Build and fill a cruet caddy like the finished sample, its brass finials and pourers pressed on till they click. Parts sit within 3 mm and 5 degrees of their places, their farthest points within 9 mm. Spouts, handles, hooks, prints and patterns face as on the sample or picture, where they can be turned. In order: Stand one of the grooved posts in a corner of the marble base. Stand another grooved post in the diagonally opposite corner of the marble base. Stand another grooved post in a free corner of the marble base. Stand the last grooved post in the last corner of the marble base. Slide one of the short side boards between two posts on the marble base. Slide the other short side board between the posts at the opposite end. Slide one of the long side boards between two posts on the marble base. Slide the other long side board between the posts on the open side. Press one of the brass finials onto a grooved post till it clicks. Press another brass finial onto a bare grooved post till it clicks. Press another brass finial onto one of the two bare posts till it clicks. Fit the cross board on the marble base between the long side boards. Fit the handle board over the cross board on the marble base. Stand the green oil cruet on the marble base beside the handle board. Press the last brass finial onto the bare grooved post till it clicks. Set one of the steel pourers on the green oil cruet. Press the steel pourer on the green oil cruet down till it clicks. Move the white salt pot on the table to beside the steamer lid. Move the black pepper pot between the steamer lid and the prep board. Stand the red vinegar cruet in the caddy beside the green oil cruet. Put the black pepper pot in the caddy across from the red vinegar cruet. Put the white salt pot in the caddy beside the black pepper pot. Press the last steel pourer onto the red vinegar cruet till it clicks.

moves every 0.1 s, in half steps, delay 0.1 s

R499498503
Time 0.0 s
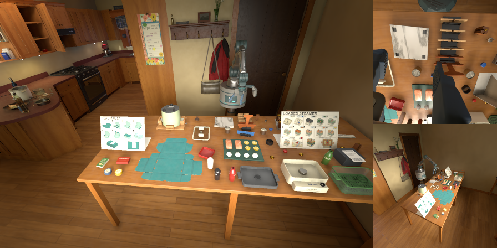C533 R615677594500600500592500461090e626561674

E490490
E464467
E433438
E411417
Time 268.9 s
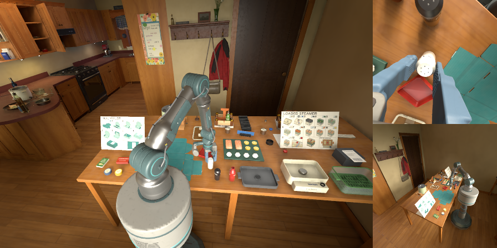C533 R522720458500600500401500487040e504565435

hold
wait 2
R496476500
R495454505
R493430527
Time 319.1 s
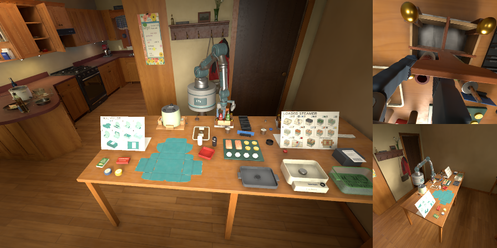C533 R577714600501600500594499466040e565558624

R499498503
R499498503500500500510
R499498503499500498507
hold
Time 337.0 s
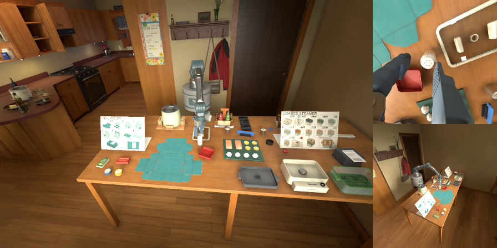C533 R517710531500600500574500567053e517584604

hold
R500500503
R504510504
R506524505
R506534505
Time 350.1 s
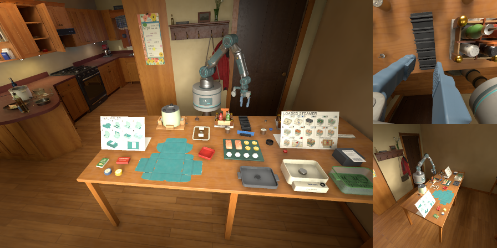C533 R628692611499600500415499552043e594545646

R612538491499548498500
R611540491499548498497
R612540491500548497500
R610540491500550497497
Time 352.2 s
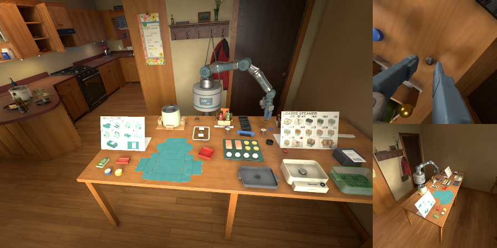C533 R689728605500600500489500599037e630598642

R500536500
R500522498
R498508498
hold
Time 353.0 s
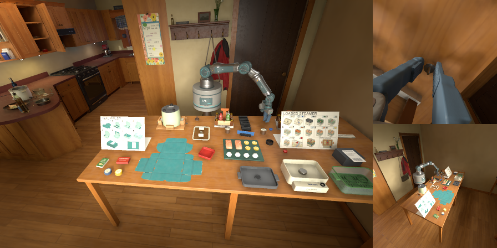C533 R689735604500600500489500599022e631603641

hold
hold
hold
R498478502
R498454502
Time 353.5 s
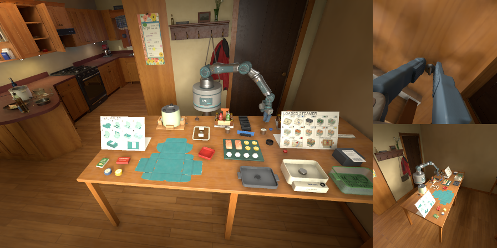C533 R688734604500600500489500599021e630602641

R500426502
R498406504
R496388504
R488378503
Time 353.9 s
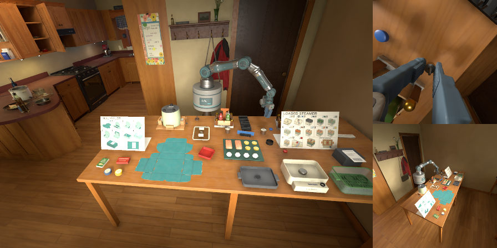C533 R688716604501600499489501599021e627588643

R472378501
R454384501
R437406501502512500500
R428430500502528500500
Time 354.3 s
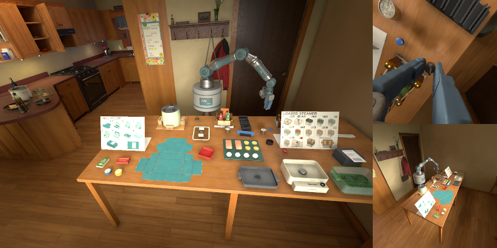C533 R680693604501600500491501600021e618567646

R424454500502544502500
R420468498502556502500
R406480500502562502500
R390486499502562500500
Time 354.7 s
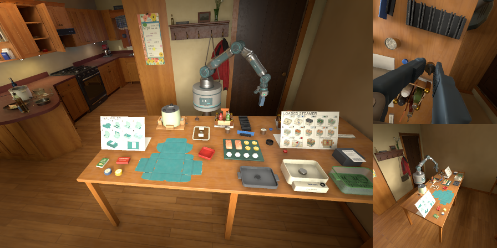C533 R666686603501600500523499597021e610558646

R379492499500560500500
R373494498500558500500
R374494498501558502500
R374494499501560502500
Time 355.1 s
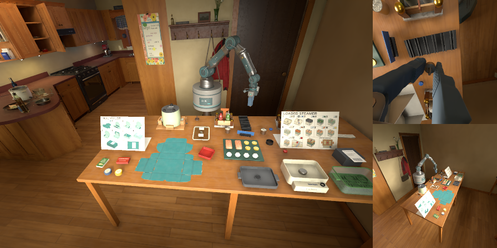C533 R640685602502600501562498578021e598548646

R375496499501560501500
R374496500500560500500
R374494499500560500500
R376494497500560500500
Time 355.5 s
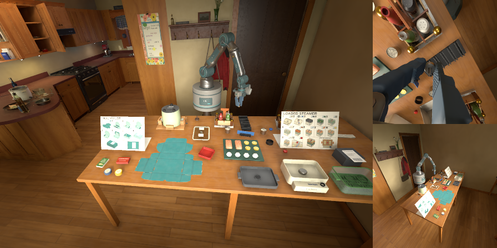C533 R614684602503600501590497544021e584541645

R386498498500560500500
R398500499500560500500
R413502499500560502500
R422504499500556502500
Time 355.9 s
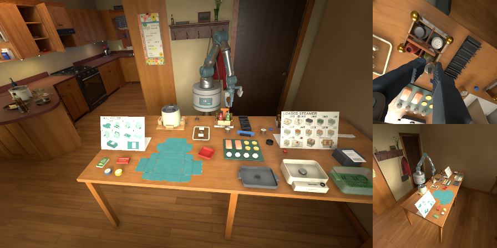C533 R589684601504600500600496495021e569536643

R422514498500534502500
R423526500500512500500
R447544500
R478556501
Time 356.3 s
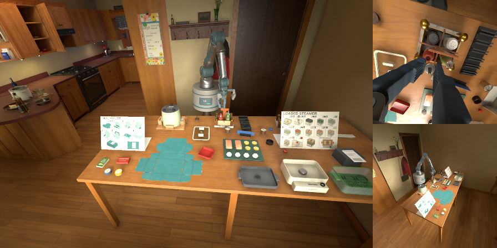C533 R576688600504600499598496479021e563537640

R496550501
R500532502
R501512504
R499502504
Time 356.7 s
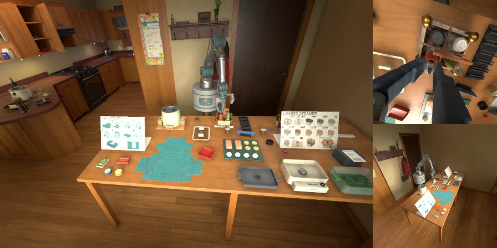C533 R575698600503600499598497480021e564543632

hold
hold
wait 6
R500502502
R502506502
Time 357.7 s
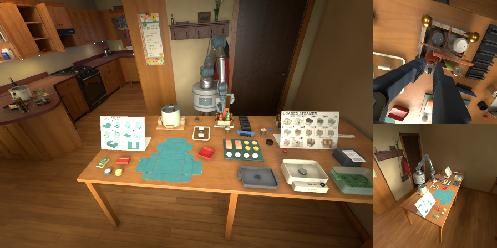C533 R575698600503600499598497480021e564543631

R502508502
R500508502
R498508502
R498510502498500500500
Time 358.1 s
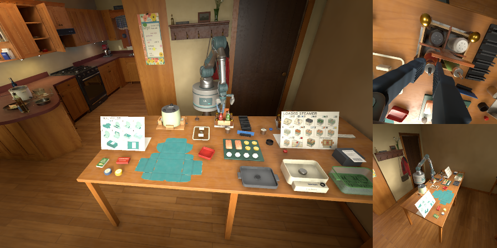C533 R575700600503600499598497480021e565545630

R498510502
R500508502
R500508502
R498510502
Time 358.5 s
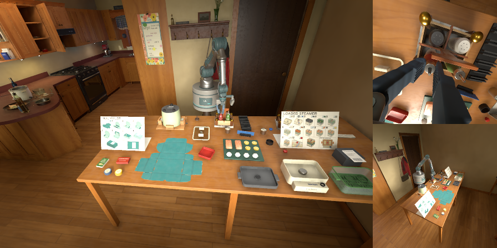C533 R575702600503600499598497480021e566547628

R498498502
hold
hold
hold
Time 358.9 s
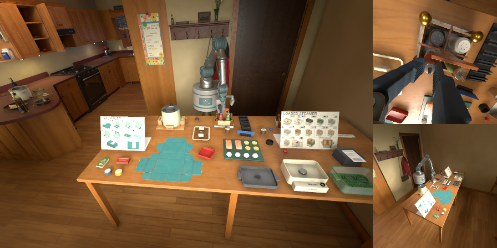C533 R575702600503600499598497480021e566547628

hold
hold
R498496502500500500510
hold
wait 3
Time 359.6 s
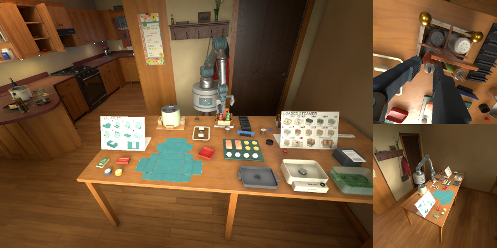C533 R575702600503600499598497480031e566547628

hold
R500478502
R502454502
R502426502
R499410504
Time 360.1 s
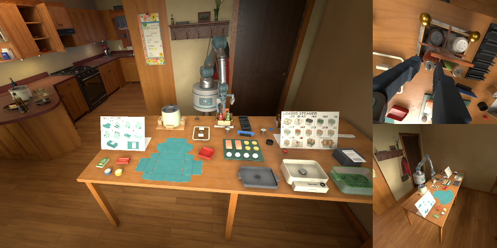C533 R576698600503600499598497480031e565543631

R496406503
R496416503
R498440500
R500464500
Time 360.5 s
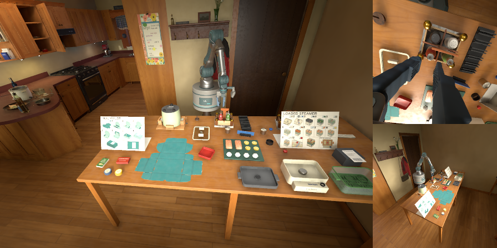C533 R576680601503600498598497480031e561532646

R500484502
hold
hold
R498498502
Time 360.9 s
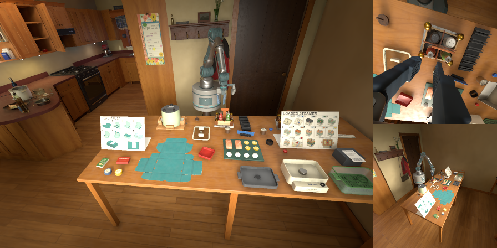C533 R576675600503600499598497480031e560530650

hold
hold
hold
hold
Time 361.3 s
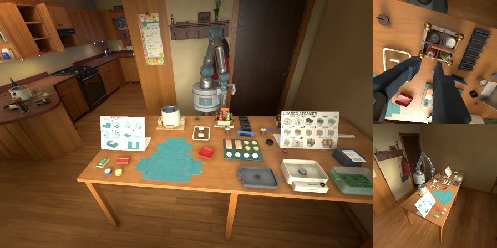C533 R576675600503600499598497480031e560530650

hold
hold
hold
hold
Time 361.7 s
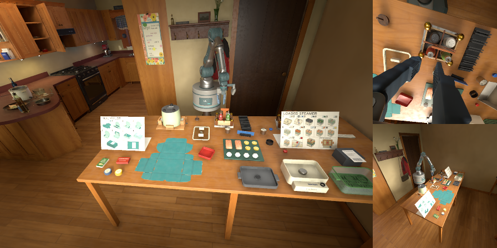C533 R576675600503600499598497480031e560530650

done
